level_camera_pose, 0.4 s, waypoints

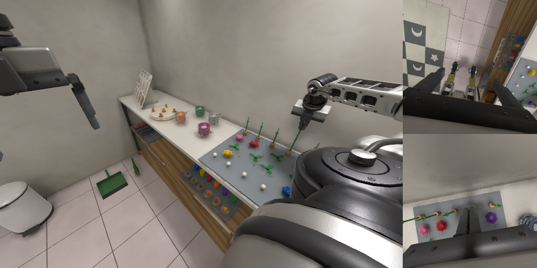R 451 315 511, 26 93 27, 71 0 -70, 2. L -247 127 179, 0 100 0, 71 0 71, 110. Base. Head -45 35. Camera 500, 0 57 82, 100 0 0
R613579378526593527571500430002 L438532295500600500571500571110 B500500500 E500500

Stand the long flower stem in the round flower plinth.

R610564379526593527572500431000
